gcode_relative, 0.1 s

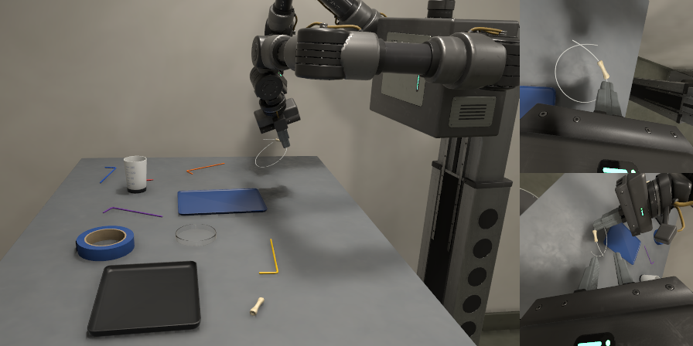R 431 -203 1063, 20 66 -73, 62 49 61, 28. L 414 -98 981, -38 -34 -86, -93 14 35, 0. Base. Camera 791 1143 1317, -23 -92 -31, -97 23 3

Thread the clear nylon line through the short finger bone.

T1 G91 G1 X0.7 Y-4.0 Z3.3
T2 G91 G1 X-6.2 Y-0.3 Z-11.3 A2.6 B-3.0 C0.3 S0.0
